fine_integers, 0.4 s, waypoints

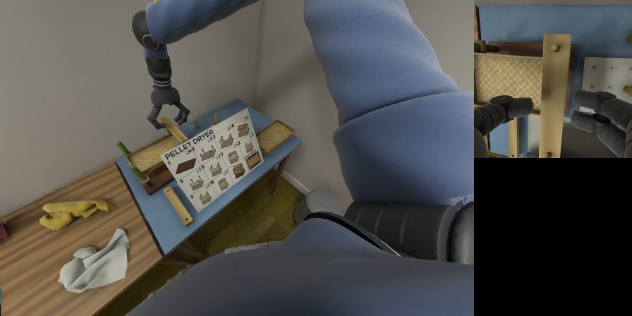R 757 73 992, -6 16 -99, 37 -91 -17, 48, tips 0 -36 159, 15 35 161, -15 34 161. Base. Camera 129 -28 1482, 57 -20 -80, -33 -94 0
75737,7343,99184,-29162,-5740,428,4831,0,-3632,15907,1517,3453,16109,-1517,3445,16113,0,0,0

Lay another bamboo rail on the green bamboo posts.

71622,12174,102468,-29264,-5762,391,6159,0,-4277,17106,1517,4034,16905,-1517,4022,16906,0,-3,3
